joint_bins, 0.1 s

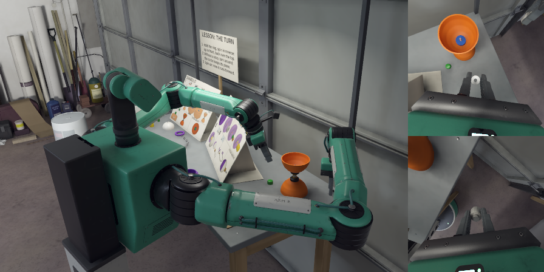R joints 82 61 -74 96 -94 100 6, 596 -406 134, -1 -1 -100, 48 -88 1, 24. L joints 101 8 -91 96 -94 72 41, 557 -144 198, 26 -30 -92, -75 -66 0, 20. Torso joints 600. Base. Camera -428 -896 871, 60 68 -42, 73 -68 -7

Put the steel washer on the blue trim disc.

128 128 128 128 128 128 128 35 128 121 126 113 126 130 133 27 128 128 128 128
